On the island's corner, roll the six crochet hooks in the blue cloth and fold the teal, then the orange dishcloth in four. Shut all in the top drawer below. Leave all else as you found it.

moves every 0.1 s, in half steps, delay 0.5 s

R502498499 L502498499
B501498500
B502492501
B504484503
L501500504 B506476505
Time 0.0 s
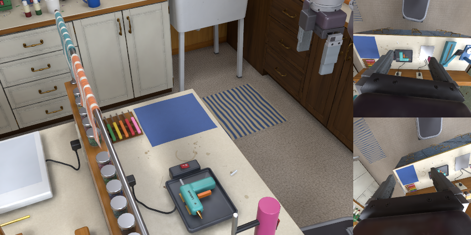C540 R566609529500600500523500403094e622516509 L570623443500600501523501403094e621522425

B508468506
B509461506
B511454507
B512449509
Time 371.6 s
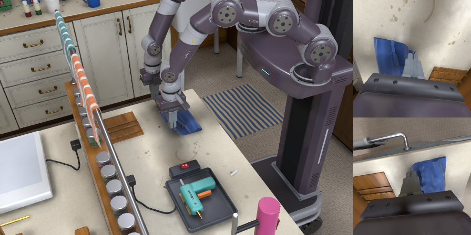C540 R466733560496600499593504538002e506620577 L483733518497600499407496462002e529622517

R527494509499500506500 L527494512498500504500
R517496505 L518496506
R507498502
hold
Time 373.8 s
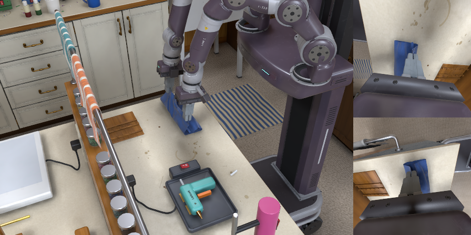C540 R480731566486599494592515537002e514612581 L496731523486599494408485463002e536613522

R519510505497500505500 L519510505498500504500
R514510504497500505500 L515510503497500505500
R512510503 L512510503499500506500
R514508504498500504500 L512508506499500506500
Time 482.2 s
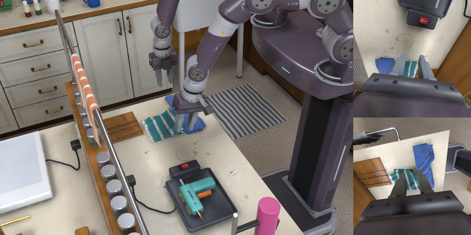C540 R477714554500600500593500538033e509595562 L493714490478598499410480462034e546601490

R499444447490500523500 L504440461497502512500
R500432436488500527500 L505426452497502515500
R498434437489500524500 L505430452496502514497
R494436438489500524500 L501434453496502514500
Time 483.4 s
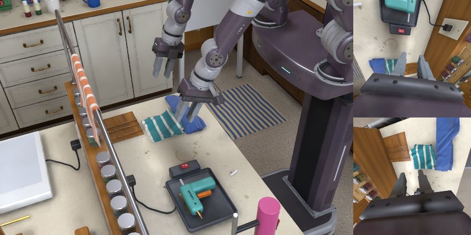C540 R475688530466593484586538535033e528576556 L492687472458590492416458466031e562583483

R492446445484496518500 L491446456491498520500
R490444446485494520500e512494498 L491444456489496522500e550516501
R490442449485494523500e510496497 L491444456488496523500e559536506
R495452458487494518500e510496497 L494454464488496520500e546534506
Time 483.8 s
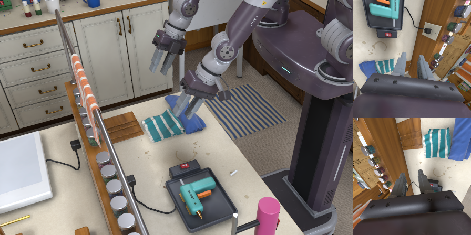C540 R473676518454585473579553532033e535572555 L491675462445582486423444469031e570578481

R495462468488494514500 L495464471491498515500
R493468472492496512500 L493468475492498512500
R492468471492496512500e503500497 L492468473493498513500e512506498
R490458465488494517500 L491458466491496518500e503488495
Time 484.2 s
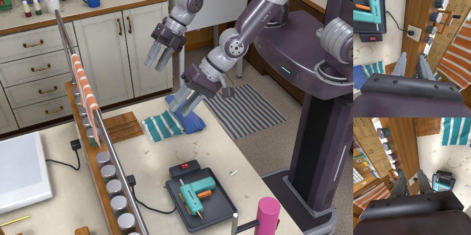C540 R471666508445575464570565529033e539570555 L489665454434573480433431472031e577578481

R488448456485494523500e499498496 L489448460488494523500e497482493
R486448450485492523500e501502494 L485448458486494524500e492486491
R484450448485492523500 L482452461486496524500e490492490
R481456454486500524500 L479458468488498523500e486496488
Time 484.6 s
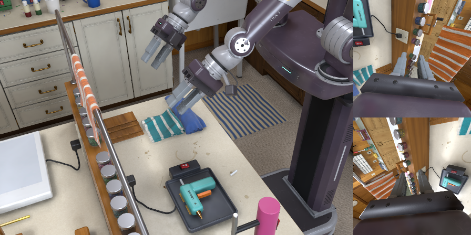C540 R469657500439565455561575526033e542569554 L487657447426562474442422476031e585584481

R480460459492508525500e495506484 L479462473490500523500e484496487
R477464462494512525500 L479464473492500522500e480500485
R476462460493514526500e497512480 L476462473492500522500e479502483
R474464462493514526500 L473460473490500523500e476506483
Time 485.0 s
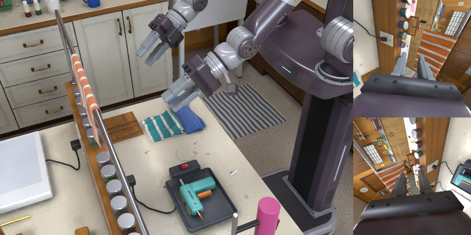C540 R465647489432549446547586520033e542569552 L483646438418546466457411482031e583581479

R473466460493514526500 L472464474490500523500
R470464460491514527500 L470464475490500523500
R469468461493514529500 L470468475490500523500
R470470463494514528500 L468470479490500523500
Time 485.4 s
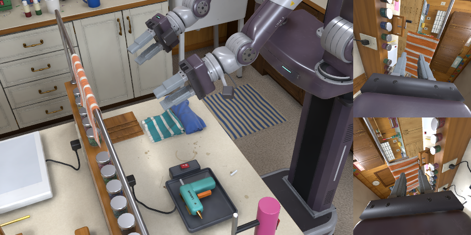C540 R460639480421533449532594511033e541572545 L478638432412530464472405488031e580580476

R470472463493514526500 L465474482490502523500
R480482475495510519500 L476482489494502518500
R492492491498504510500
hold
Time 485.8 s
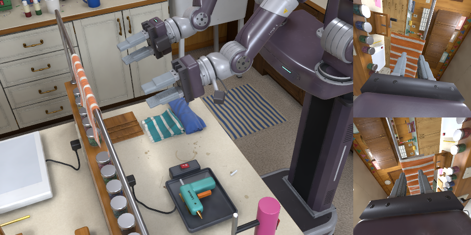C540 R453632471411514456513599504033e539579536 L471631426408512462489401495031e574584473

hold
hold
R500498503 L501498502
hold
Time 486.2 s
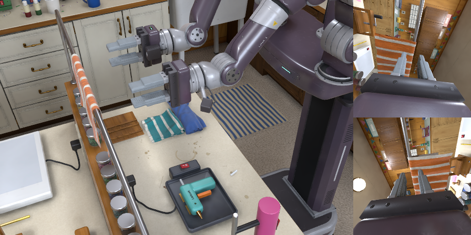C540 R448629465407500463500600501033e536586530 L465628422407500463500400500031e570588470

hold
hold
hold
hold
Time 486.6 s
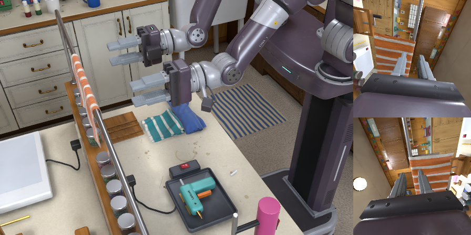C540 R449628465407500463500600500033e536586530 L466627423407500463500400500031e570588470

L501498504
R499498506 L498496507
hold
R501498504
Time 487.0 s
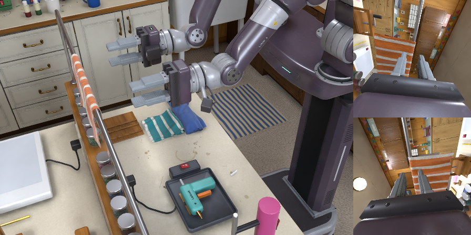C540 R449628465407500463500600500033e536586530 L466628423407500463500400500031e570588470

hold
L503498503
hold
hold
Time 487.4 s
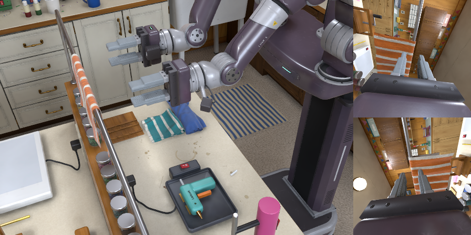C540 R448628466407500463500600500033e536586530 L465627423407500463500400500031e570588470

hold
R490498500498500504505 L490498500498500504506
R479500496495500509510 L479500496496500508512
R475502494493500511500 L475502494496500511500
R475502494496500511506 L475502494496498511505
R476500496496500511500 L478500495493498511500
R479500496496500511505 L479500496493500511506
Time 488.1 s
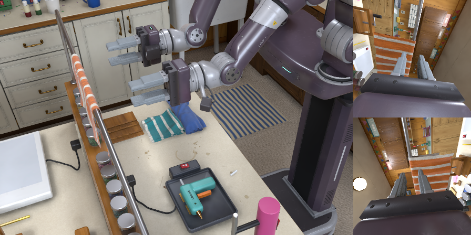C540 R448628465407499463499600500037e535587530 L465627423407499463501400500033e569588470

R478500495496500511500 L479500496496500511500
R478500495496498511500 L479500496496500511500
R482498497 L481498495
R485496497497500503500 L483496495
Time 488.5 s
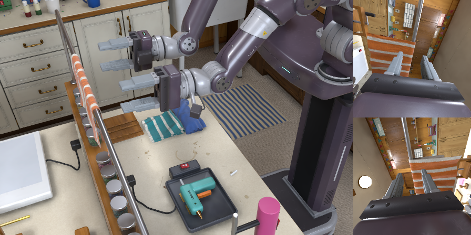C540 R442629464408491463492600497049e532591528 L459628421408491462508400503048e565593468

R488494497 L488494497
R488494497500500500500 L488494497
R488494497 L488494497
R486496498500500500497 L488496497500500500496
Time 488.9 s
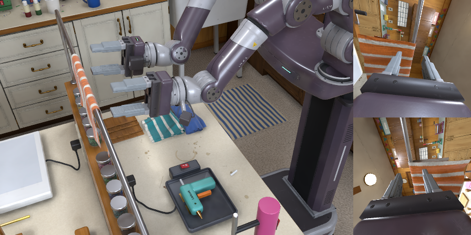C540 R437629462409483463484599494054e527599526 L454628419409483463516401507054e558600466

R489496499 L490496498
R494496499500500500497 L494496499500500500493
R498496501 L497496500
R498496501500500500497 L498494501500500500497
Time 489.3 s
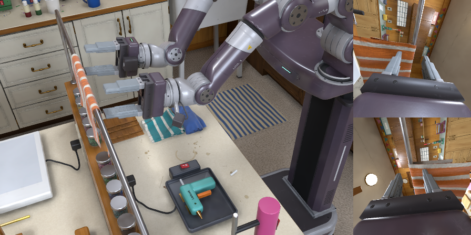C540 R433629460409483463484598493054e526602525 L450628418409483463516401507054e556601465

R496496501 L497496503
R496496501500500500497 L496496501500500500497
R497498503 L496498501
R497498503500500500497 L497498500500500500497
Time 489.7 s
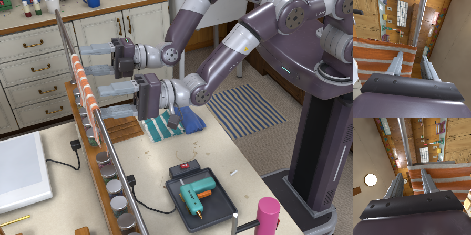C540 R431628459409483463484599493048e525603525 L448628417409483463516401507047e555602464

R496496501 L498496501
R496496501500500500497 L498494501498500501497
R498498501 L496496501
R498498501498500501497 L496496501500500500497
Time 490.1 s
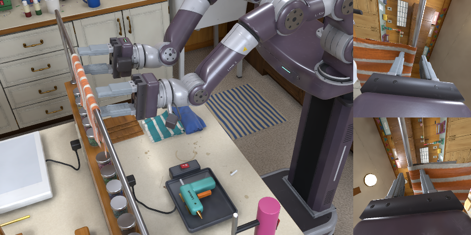C540 R430628459409483463484599493042e524604525 L447627417409483463516401506041e555603464

R496496501 L496496501
R496496501500500500496 L497496500500500500497
R498496501 L498498501
R498496501 L498496501
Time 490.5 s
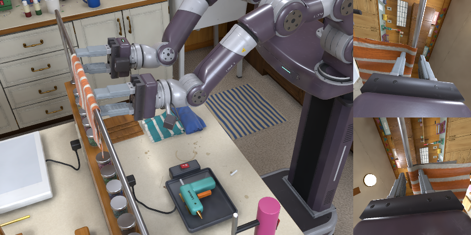C540 R429628459409483463484599494036e524605525 L446627416409482463516402507035e554604464

hold
R500498503 L500498503
hold
hold
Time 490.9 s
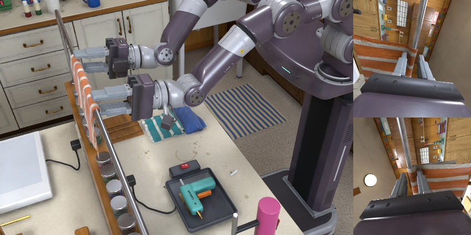C540 R428628458409483463484599493029e523606524 L445627416409483463516401507029e553604463

hold
hold
hold
R504498505
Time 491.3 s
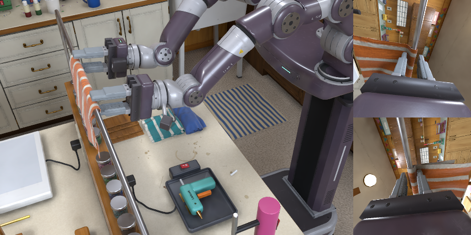C540 R427627458409483463484599493029e523607524 L444627416409483463516401507029e553604463

hold
hold
hold
hold
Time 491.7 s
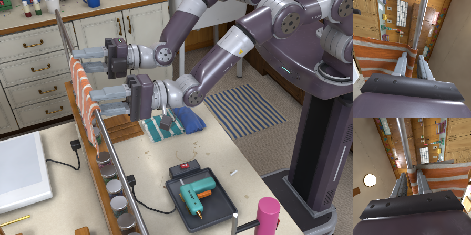C540 R427627458409483463484599493029e523607524 L444627416409483463516401507029e553604463

hold
hold
R503498503500500500497 L503496503500500500497
R503498503500500500496
hold
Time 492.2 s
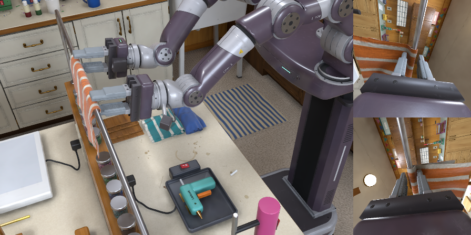C540 R427628458409483463484599493029e523607525 L444627416409483463516401507029e553604463

R501496504498500501497 L503498503500500500497
hold
R503498503500500500497 L503496503500500500497
hold
R503498503500500500497 L503496503498500501497
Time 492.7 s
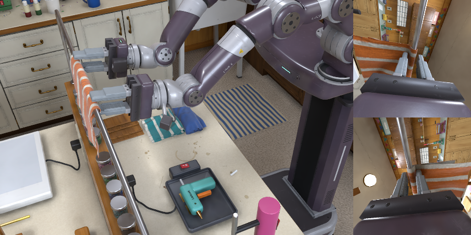C540 R427628458409483463484599493025e523606524 L444627416409483463516401506026e553604463

hold
R503494503500500500497 L503496503500500500497
hold
L503494503500500500497
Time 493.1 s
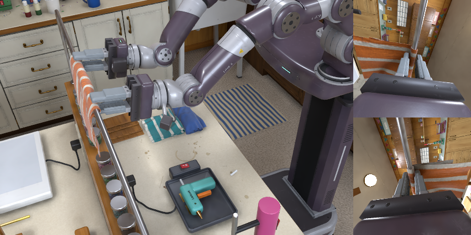C540 R427628458409483463484598493019e523607524 L444627416409483463516401506020e553604463

hold
L503494503498500501500
hold
hold
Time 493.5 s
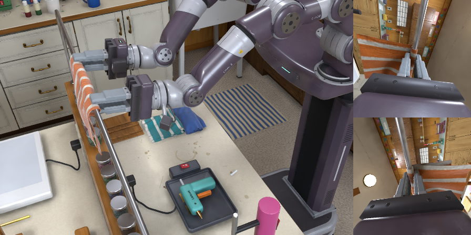C540 R427628458409483463485599493015e523606525 L444627416409483463516401506015e553604463

hold
hold
hold
hold
hold
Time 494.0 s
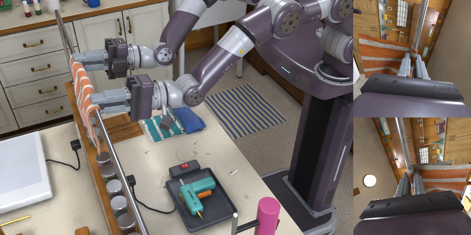C540 R427628458408483463485599493015e523606525 L444627416409483463516401506015e553604463

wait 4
L503492503
hold
hold
R504494505 L505492503
R507494505
L507494505
R508496507 L509494505
R511496507 L509494505
L511494507
R509496505 L511494507
R511496507
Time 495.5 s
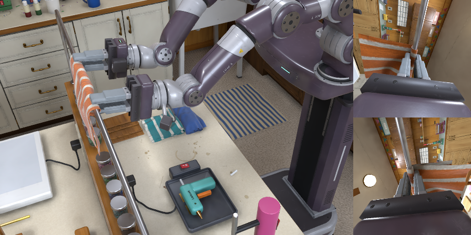C540 R427628458408483463485599493015e523606525 L444627416409483463515401506015e553604463

L509494505
R509496508 L511494507
R509496508 L511494507
R511496507 L511494507
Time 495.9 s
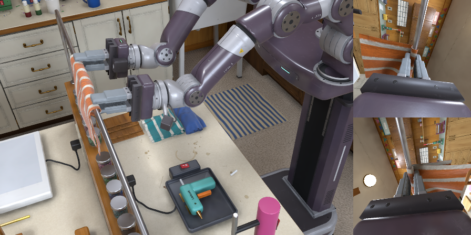C540 R428628458409483463485599493015e524605525 L445627416409483463516401506015e554603464

hold
R507496505 L505494506498500501497
R505496506 L504496505498500501496
R504496505498500501497 L503498503
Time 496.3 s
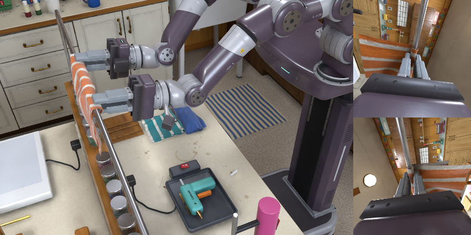C540 R429628459409483463485599493015e524604525 L446627416409483463516401506015e554603464

R501498504498500501496 L503504503
R503498503
R504496505501500502497 L504502505
L507500505
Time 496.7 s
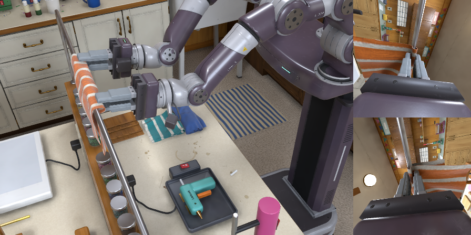C540 R430628459409483463485599493014e524604525 L448626417409483463516402507010e555602464

R504498505
R504502505 L504498505
R504502505 L504498505
R504500505 L507498505
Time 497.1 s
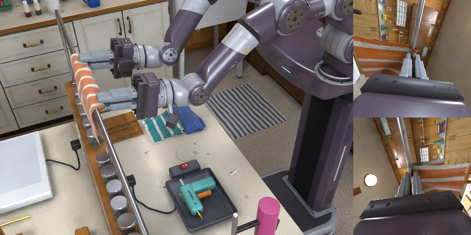C540 R431628459409483463484599493008e525603525 L448627417409482463516402507010e555602464

R505498503500500500497
R507498505 L505496503
R507500505 L505498503
L505498503
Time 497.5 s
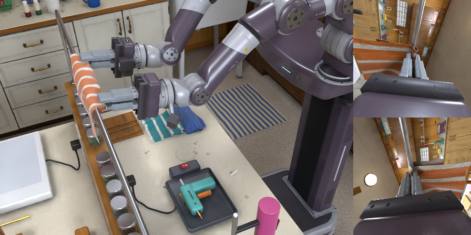C540 R431628460409483463484598493004e525603525 L448627417409483463516402507010e555602464

L504498505
R503496503500500500508
hold
hold
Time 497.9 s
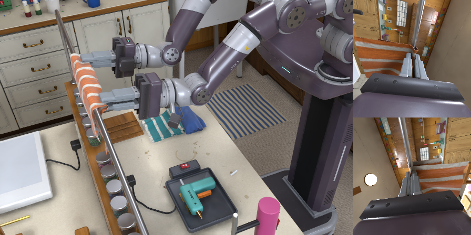C540 R432628460409483463484598493002e525603525 L449627418409483463516402507010e556602464

hold
hold
hold
hold
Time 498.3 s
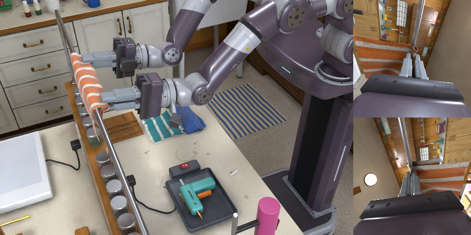C540 R432628460409483463484598494003e525602525 L449627418409483463516402507010e556601465

L503498503
L503500503
hold
hold
